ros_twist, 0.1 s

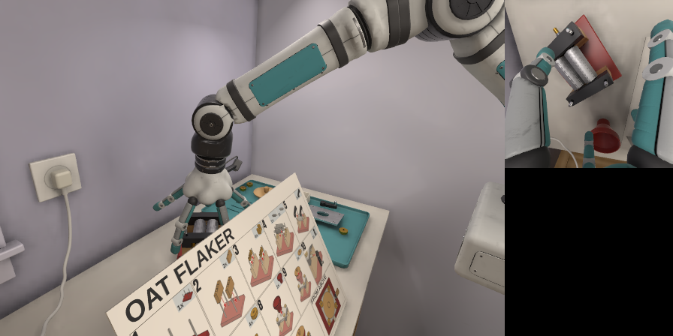R 597 390 915, 16 -2 -99, -72 68 -14, 158, tips 0 -90 147, 112 -36 130, 53 72 147, -52 73 146, -112 -36 130. Base. Camera 166 722 1259, 62 -70 -36, -73 -68 4

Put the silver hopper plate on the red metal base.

twist: {linear: {x: -0.002, y: -0.007, z: 0.018}, angular: {x: 0.00, y: 0.00, z: -0.04}}
gripper: {position: 0.158}
thumb: {thumb_x: 0.000, thumb_y: 0.030, thumb_z: 0.000}
index: {index_x: 0.000, index_y: 0.000, index_z: 0.000}
middle: {middle_x: -0.008, middle_y: -0.018, middle_z: -0.001}
ring: {ring_x: 0.007, ring_y: -0.010, ring_z: -0.005}
little: {little_x: 0.000, little_y: 0.000, little_z: 0.000}
cmd_vel: {linear: {x: 0.000, y: 0.000}, angular: {z: 0.00}}
